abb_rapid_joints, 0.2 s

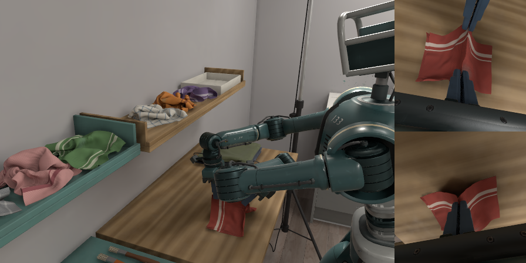R joints 67 12 -75 72 -107 97 58, 485 -32 884, -15 0 -99, -1 -100 0, 2. L joints 73 8 -106 115 -146 94 112, 375 -33 885, 58 -2 -81, -2 -100 1, 3. Torso joints 426. Base. Camera 138 973 1509, 37 -87 -33, -92 -39 1
T_ROB_R: MoveAbsJ [67.4,11.8,-75.1,71.9,-106.9,96.6,57.9], vmax, fine, tool0;
T_ROB_R: g_MoveTo 2.2;
T_ROB_L: MoveAbsJ [73.2,7.9,-105.7,115.4,-146.2,94.4,111.9], vmax, fine, tool0;
T_ROB_L: g_MoveTo 2.8;
Set_torso [425.6];
Set_base [0.0,0.0,0.0];

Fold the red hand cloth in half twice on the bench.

T_ROB_R: MoveAbsJ [69.0,14.2,-74.3,74.8,-105.7,98.9,58.4], vmax, fine, tool0;
T_ROB_R: g_MoveTo 0.0;
T_ROB_L: MoveAbsJ [74.6,5.9,-102.9,115.1,-143.4,96.2,111.5], vmax, fine, tool0;
T_ROB_L: g_MoveTo 0.0;
Set_base [0.0,-0.1,0.0];
